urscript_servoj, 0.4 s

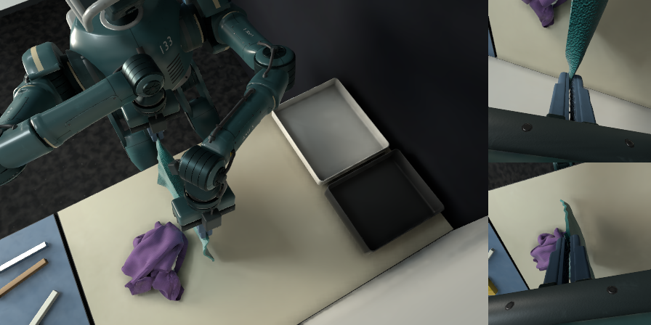R joints 121 21 -84 114 -56 102 -84, 293 -54 1070, -1 -14 -99, 1 99 -14, 4. L joints 108 4 -85 61 99 -87 -121, 553 -53 1069, 21 -21 -95, 3 98 -21, 4. Torso joints 318. Base. Camera 747 -44 1807, -36 17 -92, 47 88 -2
servoj([2.1063, 0.3728, -1.4628, 1.9849, -0.9724, 1.7746, -1.4688]) # right
rq_move(245) # right
servoj([1.8825, 0.0678, -1.4764, 1.0602, 1.7205, -1.5260, -2.1190]) # left
rq_move(246) # left
set_torso([0.318])
set_base([0.000, 0.000, 0.0000])

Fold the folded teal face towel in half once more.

servoj([2.1070, 0.3716, -1.4636, 1.9841, -0.9722, 1.7756, -1.4693]) # right
rq_move(250) # right
servoj([1.8822, 0.0685, -1.4760, 1.0606, 1.7206, -1.5250, -2.1193]) # left
rq_move(251) # left
